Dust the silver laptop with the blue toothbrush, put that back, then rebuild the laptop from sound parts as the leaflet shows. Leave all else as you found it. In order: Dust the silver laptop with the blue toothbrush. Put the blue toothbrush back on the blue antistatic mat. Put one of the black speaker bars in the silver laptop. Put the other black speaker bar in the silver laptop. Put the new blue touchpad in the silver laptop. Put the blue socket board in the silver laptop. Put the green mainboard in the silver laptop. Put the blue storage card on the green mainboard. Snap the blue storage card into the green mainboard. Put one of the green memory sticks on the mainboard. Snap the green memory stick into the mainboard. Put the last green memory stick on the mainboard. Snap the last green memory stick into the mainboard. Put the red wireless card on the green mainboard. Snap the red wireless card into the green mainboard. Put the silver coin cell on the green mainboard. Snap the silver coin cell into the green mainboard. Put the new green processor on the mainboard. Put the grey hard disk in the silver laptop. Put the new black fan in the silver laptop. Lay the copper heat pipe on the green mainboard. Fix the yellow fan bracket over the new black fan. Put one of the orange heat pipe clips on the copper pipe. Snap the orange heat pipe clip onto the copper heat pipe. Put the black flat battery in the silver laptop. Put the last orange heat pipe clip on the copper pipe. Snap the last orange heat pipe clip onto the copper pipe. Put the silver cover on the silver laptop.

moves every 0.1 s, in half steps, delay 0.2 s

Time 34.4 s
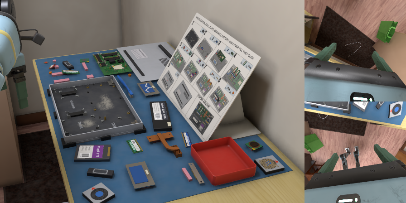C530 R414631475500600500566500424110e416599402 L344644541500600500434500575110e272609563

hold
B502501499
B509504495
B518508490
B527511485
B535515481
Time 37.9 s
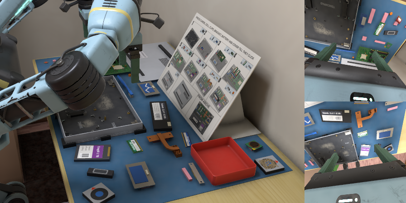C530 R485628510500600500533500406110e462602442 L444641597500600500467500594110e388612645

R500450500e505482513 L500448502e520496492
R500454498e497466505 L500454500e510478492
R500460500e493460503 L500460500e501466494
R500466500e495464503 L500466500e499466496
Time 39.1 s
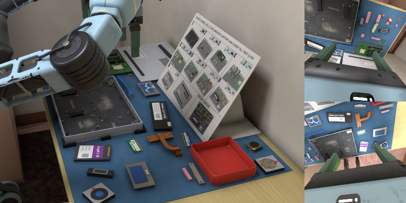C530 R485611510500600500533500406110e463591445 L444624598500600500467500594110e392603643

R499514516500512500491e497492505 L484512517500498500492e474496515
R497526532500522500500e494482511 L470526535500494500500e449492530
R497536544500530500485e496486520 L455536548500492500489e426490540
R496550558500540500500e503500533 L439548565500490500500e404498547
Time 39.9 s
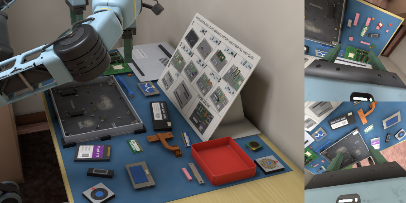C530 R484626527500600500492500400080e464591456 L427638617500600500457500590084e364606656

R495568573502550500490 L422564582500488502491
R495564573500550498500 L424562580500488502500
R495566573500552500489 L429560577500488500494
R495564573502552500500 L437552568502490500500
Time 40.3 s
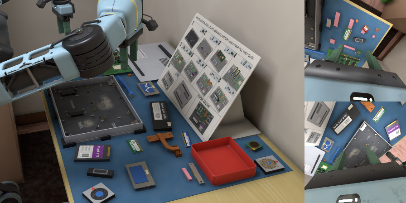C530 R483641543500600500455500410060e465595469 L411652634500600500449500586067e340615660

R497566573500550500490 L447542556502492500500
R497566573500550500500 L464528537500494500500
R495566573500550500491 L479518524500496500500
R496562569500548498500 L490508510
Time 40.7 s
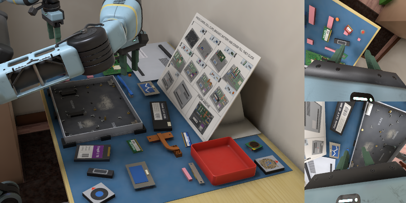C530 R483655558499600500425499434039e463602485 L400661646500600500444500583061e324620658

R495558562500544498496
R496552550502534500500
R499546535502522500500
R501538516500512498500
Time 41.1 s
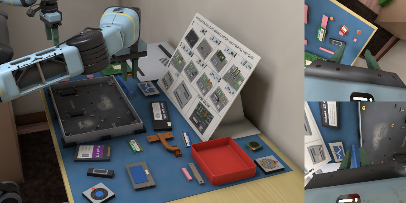C530 R482667572499600500408499460026e458610499 L398662648500600500444500583061e323620658

R499530504 L500500500
R500516500
hold
hold
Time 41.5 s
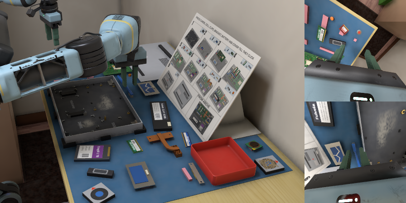C530 R482674574500600500406500465026e457613501 L398662648500600500444500583061e323620658

hold
R504508499
R506518499
R506530499
R506536499500498498500
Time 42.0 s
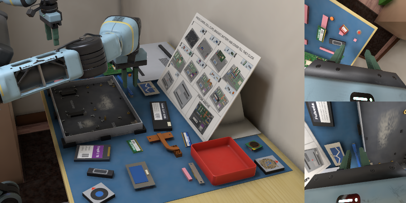C530 R483675574500600500406500465026e457614501 L398662648500600500444500583061e323620658

R504530501
R500520500502500500474
R500508500
hold
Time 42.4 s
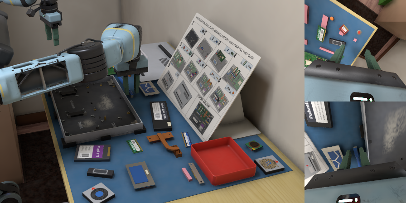C530 R483682574501600500406501465025e457618502 L398662648500600500444500583061e323620658

R500500500
R500498500
R500486500
R500468500
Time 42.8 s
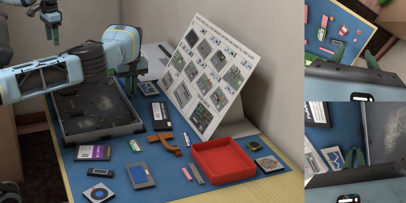C530 R483682573501600501406501465010e458618501 L398662648500600500444500583061e323620658

R500442500
R497426495500498500500
R492438482502490502500
R484462468507480506500e526470446
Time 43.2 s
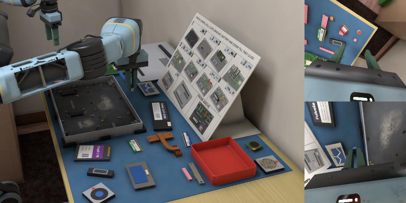C530 R483671573501600501407501464010e458612500 L398662648500600500444500583061e323620658

R477484446512466509500
R468494430516456512500
R463498425516454513500
R466498429516456513500
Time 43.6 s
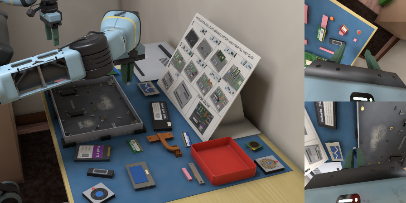C530 R478666563495599508417500444010e465608483 L398662648500600500444500583061e323620658

R475506446512466513500
R481514463506476509500
R490524481503488505500
R497528493
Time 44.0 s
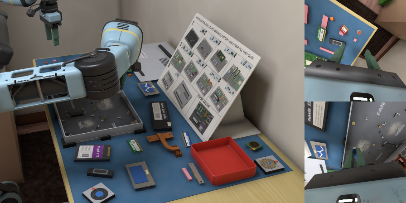C530 R472667551484598514434500425010e469612468 L398662648500600500444500583061e323620658

R500522498
hold
hold
hold
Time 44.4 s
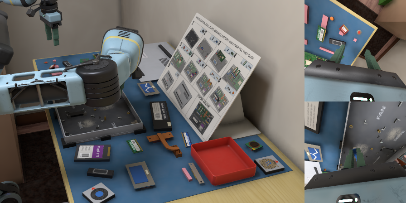C530 R472671550483597515435500424010e469614467 L398662648500600500444500583061e323620658

R500512500
R502524498
R503534496
R503538496
R502530498
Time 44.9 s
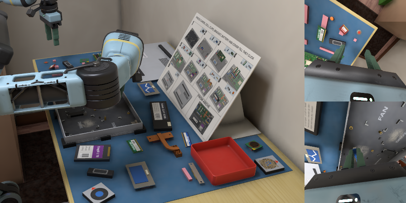C530 R472674550483597514435500424010e469616466 L398662648500600500444500583061e323620658

R500520500
R500510500
hold
hold
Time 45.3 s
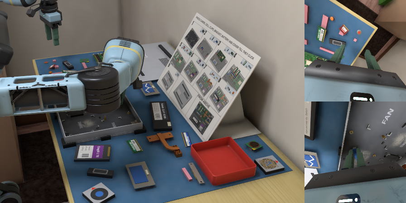C530 R472679549483597515435500424010e469619466 L398662648500600500444500583061e323620658

R487506485e501494484
R473506472
R465506462
R470506467
R493506496
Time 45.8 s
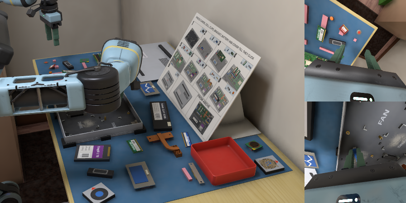C530 R470679547484597515435501424010e469617463 L398662648500600500444500583061e323620658

R515504526
R527504545
R526504542
R502504511
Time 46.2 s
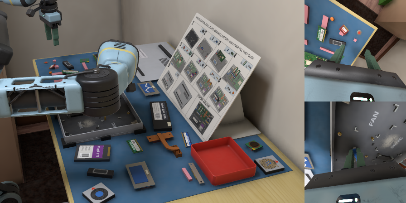C530 R469679547483597514435500424010e469618465 L398662648500600500444500583061e323620658

R474506476
R458504456
R460504457
R489506492
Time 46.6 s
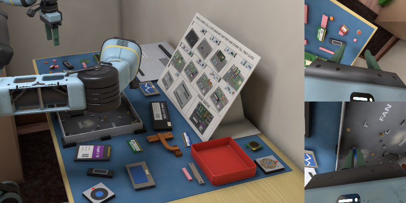C530 R468679547484598515435501424010e470618462 L398662648500600500444500583061e323620658

R520506533e498502536
R537504557e496502558
R536504552e495504554
R514504521e498502520
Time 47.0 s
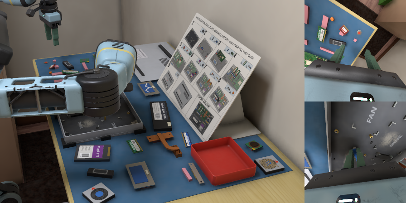C530 R467679548483597514435500424010e469618466 L398662647500600500444500583061e323620658

R486504487
R469504465
R462504459
R463504460
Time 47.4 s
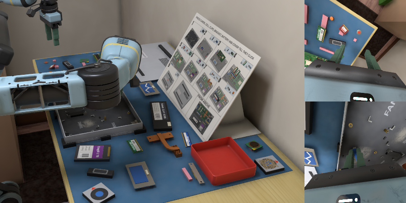C530 R468679551483597515435501424010e469617466 L398662648500600500444500583061e323620658

R470504467
R491504494
R514504523
R528504543
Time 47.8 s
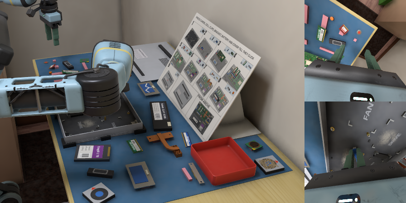C530 R462679544483597515435501424010e470617460 L398662648500600500444500583061e323620658

R535504548
R533504546
R527504538
R504504511
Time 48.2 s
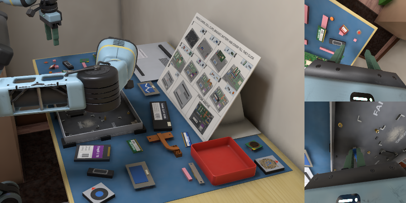C530 R466679550483597514435499424010e469618467 L398662648500600500444500583061e323620658

R483504484
R467504464e504490460
R460504457
R462504459
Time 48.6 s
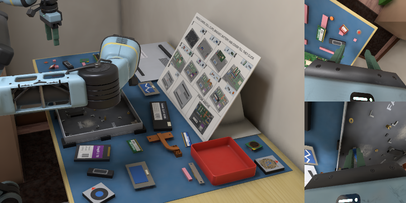C530 R467679553484598515435501424010e469618467 L398662648500600500444500583061e323620658

R470504469
R493504494
R514504521
R532504543
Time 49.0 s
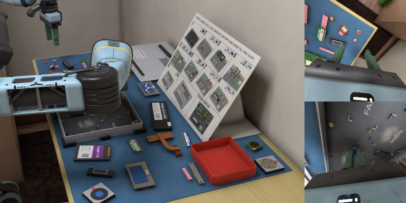C530 R460679546483597515435501424010e469617462 L398662648500600500444500583061e323620658

R536504551
R535504548
R528504541
R519504526
